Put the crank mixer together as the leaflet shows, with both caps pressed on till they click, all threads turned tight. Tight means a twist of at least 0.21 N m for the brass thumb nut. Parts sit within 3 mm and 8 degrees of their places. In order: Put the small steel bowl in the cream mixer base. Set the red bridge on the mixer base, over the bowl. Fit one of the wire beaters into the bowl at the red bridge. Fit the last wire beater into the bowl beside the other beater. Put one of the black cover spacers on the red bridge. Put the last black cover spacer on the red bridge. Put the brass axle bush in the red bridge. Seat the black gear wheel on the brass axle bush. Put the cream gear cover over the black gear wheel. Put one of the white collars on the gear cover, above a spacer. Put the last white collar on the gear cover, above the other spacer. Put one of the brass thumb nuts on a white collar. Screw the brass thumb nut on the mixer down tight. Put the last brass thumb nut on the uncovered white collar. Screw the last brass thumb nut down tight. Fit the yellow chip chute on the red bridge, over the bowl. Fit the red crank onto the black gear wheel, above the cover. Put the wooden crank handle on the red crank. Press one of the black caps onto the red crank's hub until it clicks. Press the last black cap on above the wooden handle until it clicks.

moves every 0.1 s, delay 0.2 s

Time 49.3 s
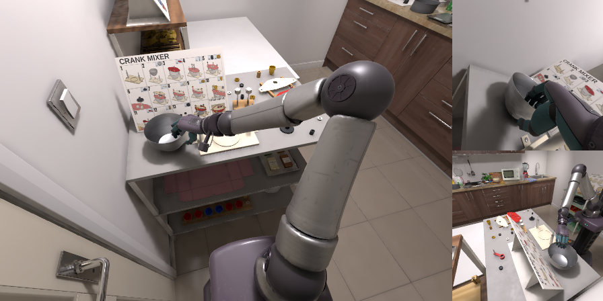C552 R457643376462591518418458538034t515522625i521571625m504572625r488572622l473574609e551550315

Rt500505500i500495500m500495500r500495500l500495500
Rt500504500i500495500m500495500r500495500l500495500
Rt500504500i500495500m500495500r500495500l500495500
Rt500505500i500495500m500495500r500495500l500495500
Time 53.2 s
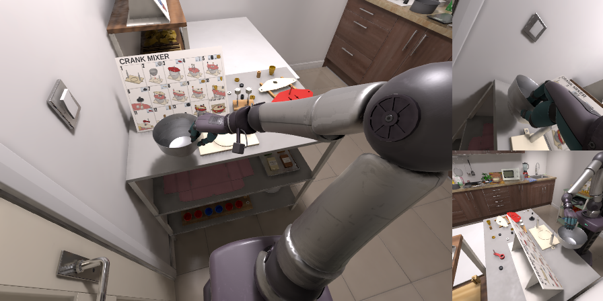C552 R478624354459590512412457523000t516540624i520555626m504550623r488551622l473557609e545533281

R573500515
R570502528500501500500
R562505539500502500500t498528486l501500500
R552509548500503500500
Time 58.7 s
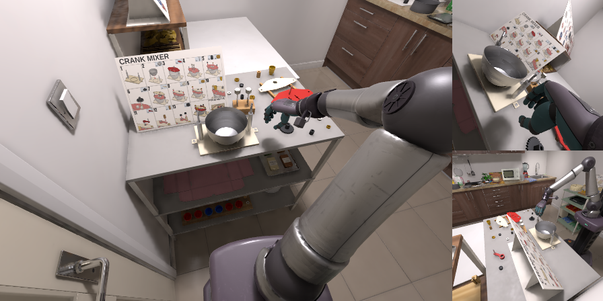C552 R546635388485597517432477570024t515527624i520566625m504566625r488567621l473569609e560540292

R528509510496515496500
R518505506
hold
hold
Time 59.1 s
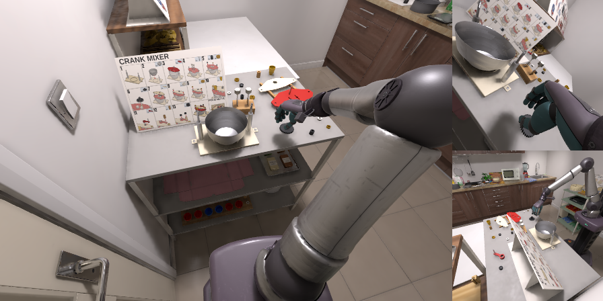C552 R557639392492599512446486583024t515527624i520566625m504566625r488567621l473569609e559541295

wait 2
Ri501501500
Rt500493502i501510501m500505501r500501500
Rt498473501i501526499m499522500r499512501l499505500
Rt498456495i500551489m499541496r499532499l497520498
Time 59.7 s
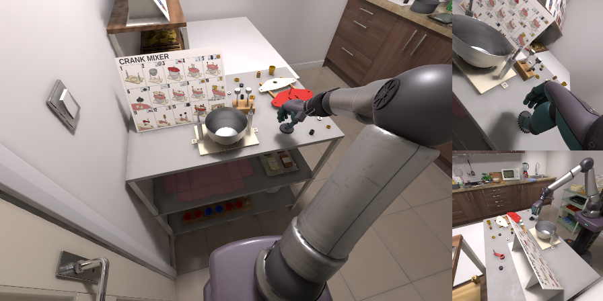C552 R559639392494599512448487584025t515527624i521567625m504566625r488567621l473569609e559541296

Rt500447483i499548485m500554485r500550490l496535492
Rt500461482i499537483r501546486l496547478
Rm501521489r501530487l497536478
Rt501492493m500510493l501520483
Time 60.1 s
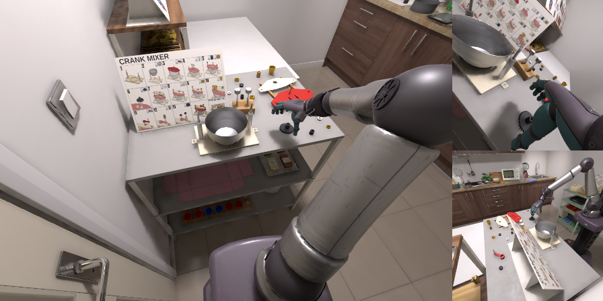C552 R559639392494599512448487584096t514478618i521618615m504614619r487606618l469595606e559541296

Rt501497497r500509494l502507491
Rt501499498
Rr500504497 B506496502
B515488506
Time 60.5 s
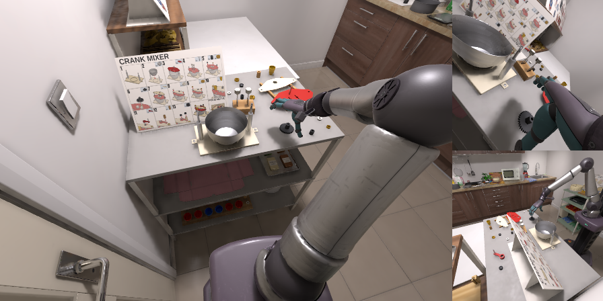C552 R559639392494599512448487584096t515464607i521629608m504629609r488629606l470622587e559541296

B526480511
B536473515
B544467518
B548464520
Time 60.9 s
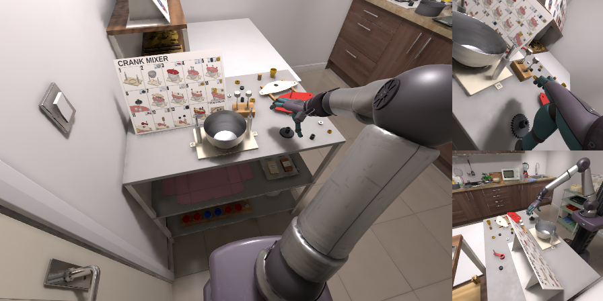C552 R559639393494599512448486584096t515464606i521629608m504630608r488631605l470623586e558541294

B550462521
B550462521
B548464520
B543469518
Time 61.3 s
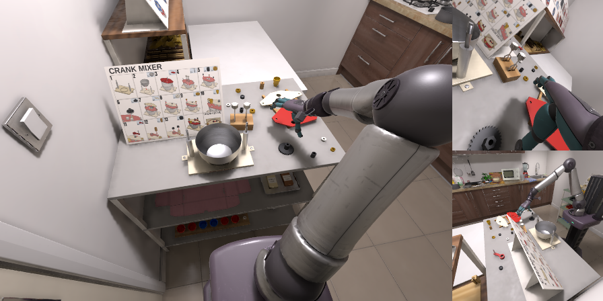C552 R559639392494599512448487584096t515464606i521629608m504630608r488631605l470623586e557541293

B535474515
B525481511
B515489507
hold
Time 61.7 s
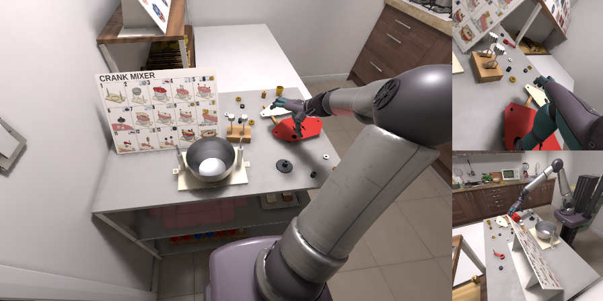C552 R558640392494599512448487584096t515464606i521629608m504630608r488631605l470623586e558541293

hold
hold
hold
hold
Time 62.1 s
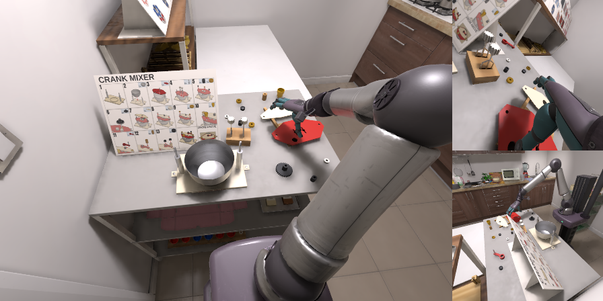C552 R559639392494599512448487584096t515464606i521629608m504630608r488631605l470623586e559541296

hold
hold
R505501500499502499500t500502502i500499501m500498502r500498502l500501499
R511504502498505499500i500498501m500499500
R519507505496510498500t500500501i501500500m501500500
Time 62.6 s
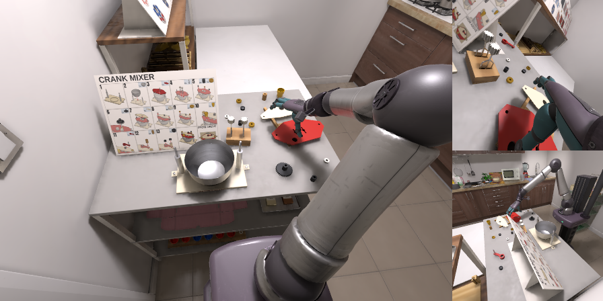C552 R559639392494599512448487584096t515464606i521629608m504630608r488631605l470623586e559541296

R526510507495513498500t500502502i500498501m500499500
R531512508494515497500t500500499i500501500m500501500
R532512508494515497500t500503502i500499501m500499501
R527510506495513498500t500500499i500501500
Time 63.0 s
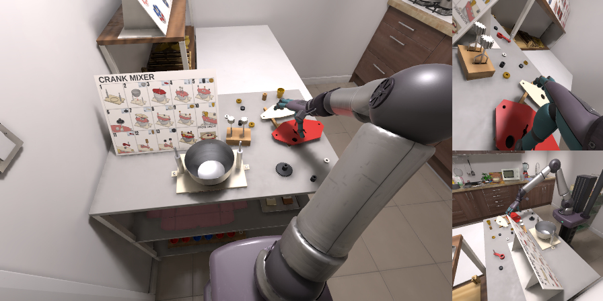C552 R563641394496600509455490589096t515465608i521628608m504629609r488629606l470623585e559542298

R521507505496510498500t500500501m500499501
Rt500499500
Rt500499500
Ri500499500
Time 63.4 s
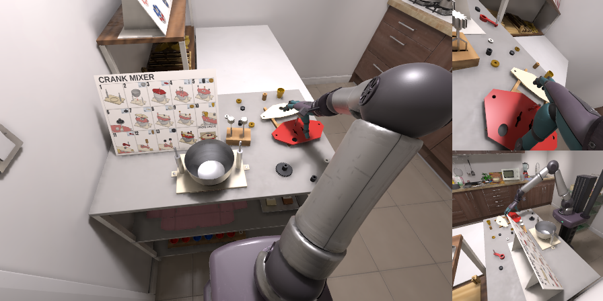C552 R572645395499600503468497595096t515466608i521628609m504628610r488629606l470623585e558544302

R501500499
hold
hold
R501508499
R501517500500501501500
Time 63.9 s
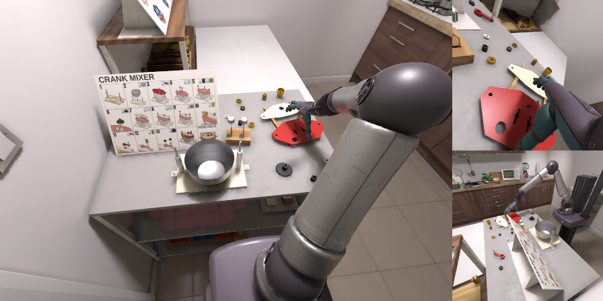C552 R574645396500600502470498595096t515465608i521627609m504628610r488629606l470623585e558544303

R501524500
R501526500
R500523499
R500520499
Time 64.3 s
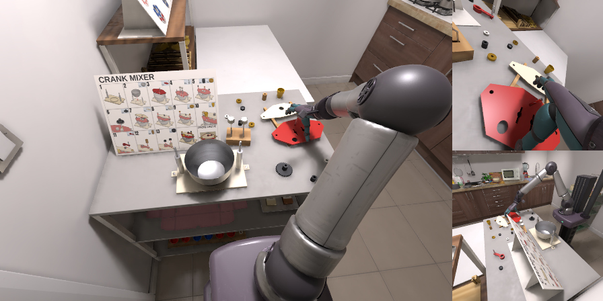C552 R574650396499600502471498596096t515465608i521627609m504628610r488629606l470623585e560546304

R500513499
hold
hold
hold
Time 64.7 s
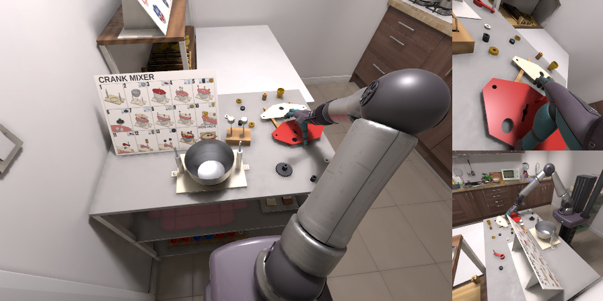C552 R574657396499600502471498596096t515465608i521627609m504628610r488629606l470623585e563548306

hold
Rt500507506i500489509m500488509r500487510l502489511
Rt500513509
Ri500489509m500488509r500487509l501489510
Rt500504504i500490506m500492505r500495503l500496503
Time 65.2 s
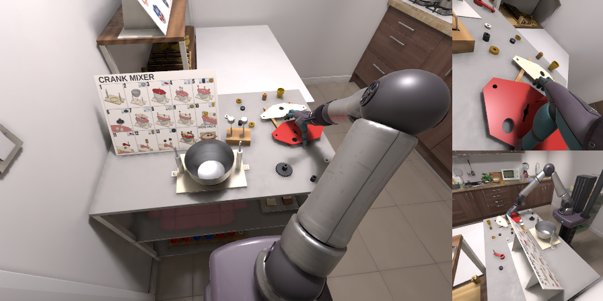C552 R574657396499600502471498596096t515468611i521623613m504623614r488623611l471619591e563549307

Rt500502500i500498500m500501498r500498501
Rt500502500
Rt500506502i500496501m500499499r500498501l500498502
Rt500509506m500497502r500499500
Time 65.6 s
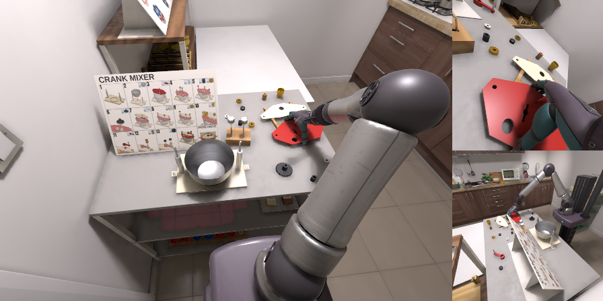C552 R574657396499600502471498596096t515469612i521617617m504617619r488617616l472612597e563549307

hold
Rt499507503i500494503m500497502r500498501l500498501
Ri500493503m500496501
Rt498506502i500491504m500495502r500496501
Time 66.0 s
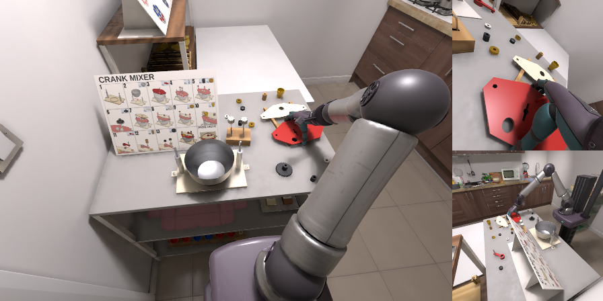C552 R574657396499600502471498596096t516474616i521618617m504618619r488618616l472610599e563549307

Ri500490505m500494502r500495502
R498495498
R495488497t497506502i500488505m500493502r501495502
R487477491
R476466483500501499500t496507502i500486505m500492502r501494502
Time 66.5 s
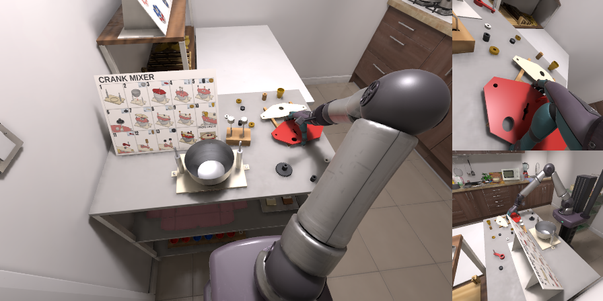C552 R574657396499600502471498596096t516477617i521619617m504618619r487618615l472609599e563549307

R465459476500502499500
R458456471500503500500
R453456469500503500500
R452457467500503500500i500485505m501491502
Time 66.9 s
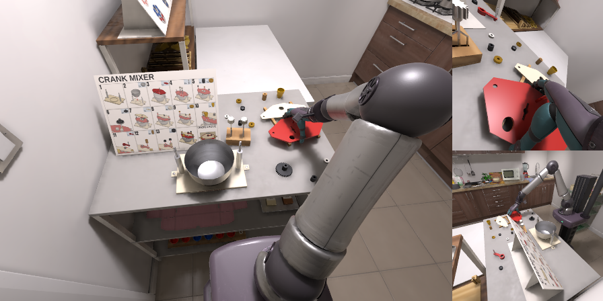C552 R568649392499600502472498596096t516477617i521618617m504618619r488618615l472609599e557543300

R450457468500503500500
R449458469500503500500
R447459470500503500500t495506502i500485506r501493503
R446460472500504500500
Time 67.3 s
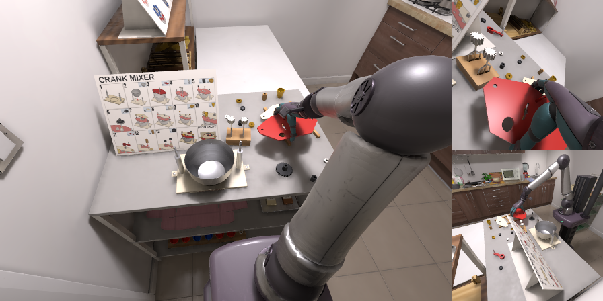C552 R554635383499600502475498597096t516477617i521618617m504618619r488618615l472609599e544534286

R444462473500504500500
R442465473500504500500
R440471471500504501500
R439479469500504501500
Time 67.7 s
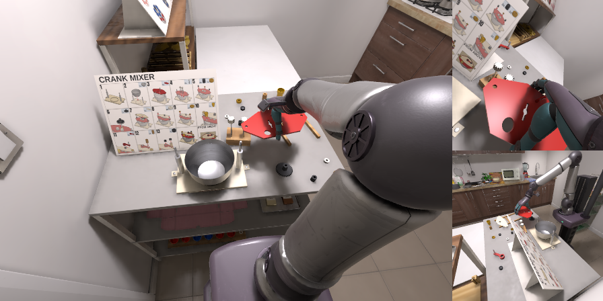C552 R537623375500600502479498598096t515476617i521618617m505617619r488618616l472609599e534530271

R438486467500504501500t497505501m500492502r500492503
R437492466500504500500
R436495467500504500500
R436498467499504500500
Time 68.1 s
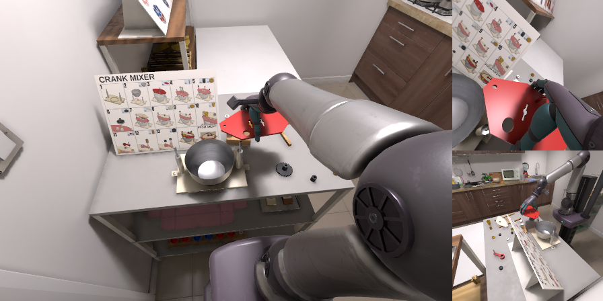C552 R518615367499600503483497598096t515476617i522618617m505617619r488617616l472609599e531530257

R437502468500504500500
R438507468500504501500
R445510472500504501500t497505502i499484506
R456511478
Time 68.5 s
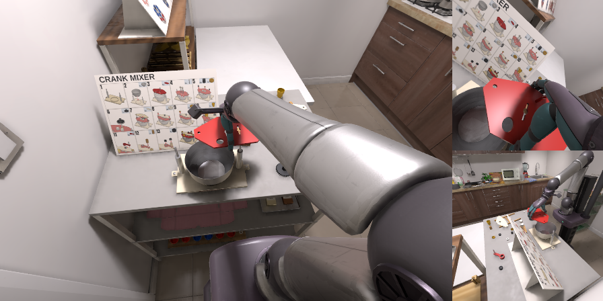C552 R497615357500600502487498599096t515477617i521618617m504618619r488617616l472609599e530531251

R470508485
hold
R493502496
R498500498
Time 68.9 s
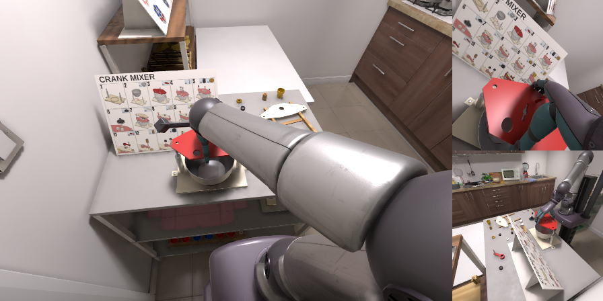C552 R482618350500600502490498599096t516475617i521617618m504617619r488616616l472609599e531531253

hold
hold
hold
hold
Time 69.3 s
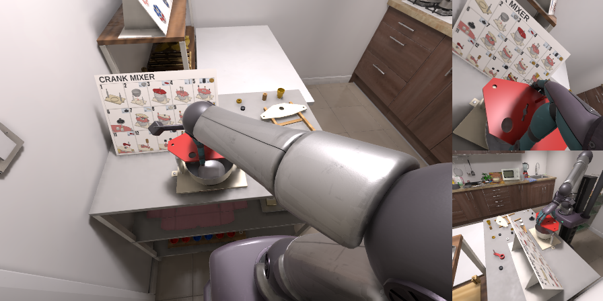C552 R480619349499600502490498600096t516475617i521617618m504617619r488616616l472609599e531531253

R502499500500501500500
Rt496507502i500485505r501492503
hold
R502500500
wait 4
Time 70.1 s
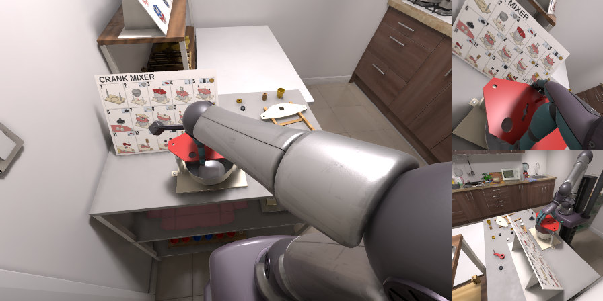C552 R480619349499600502491498600096t516476617i521617617m504617619r488616616l472609599e531531254

R502501500
R503503501500499501500
R503505501
R503506501
R502506500
R502507500
